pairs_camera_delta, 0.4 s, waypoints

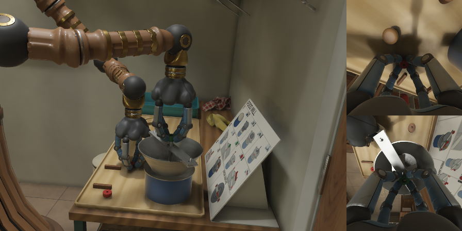R -5 59 899, -6 95 31, 70 26 -66, 24, tips 0 -21 178, 22 -1 178, 0 22 178, -22 0 178. L -152 173 1093, -6 95 31, 95 15 -26, 24, tips 0 21 179, 22 0 179, 0 -23 180, -23 0 180. Base. Camera 1337, 6 -95 -31

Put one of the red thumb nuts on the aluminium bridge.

R: position x=-1 y=+14 z=+3 rotation rx=-0.1 ry=+0.0 rz=+0.1 grip=-15 thumb thumb_x=+0 thumb_y=+11 thumb_z=-6 index index_x=-12 index_y=+1 index_z=-6 middle middle_x=-1 middle_y=-15 middle_z=-7 ring ring_x=+13 ring_y=-1 ring_z=-6 | L: position x=+1 y=+1 z=+0 grip=-17 thumb thumb_x=+0 thumb_y=-9 thumb_z=-5 index index_x=-10 index_y=+0 index_z=-6 middle middle_x=+0 middle_y=+14 middle_z=-8 ring ring_x=+13 ring_y=+0 ring_z=-6 | base forward=+0 left=+0 turn_left=+0.0
